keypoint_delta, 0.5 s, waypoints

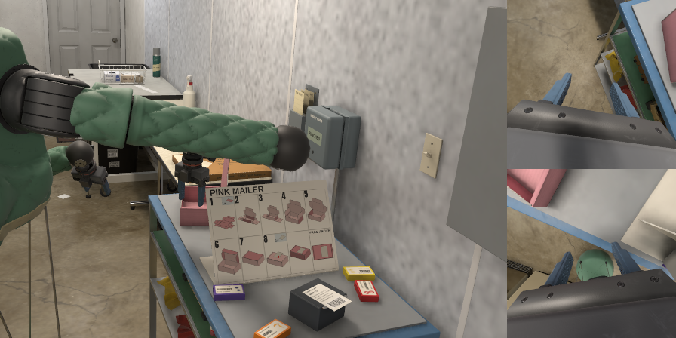R -167 713 1723, -1 100 5, 85 4 -52, 70. L -519 752 1857, 10 82 57, 98 2 -20, 70. Base. Camera 893, 2 33 95, 100 -6 0

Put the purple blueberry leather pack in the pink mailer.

R511476313522496531475501481 L500500500 B500500500
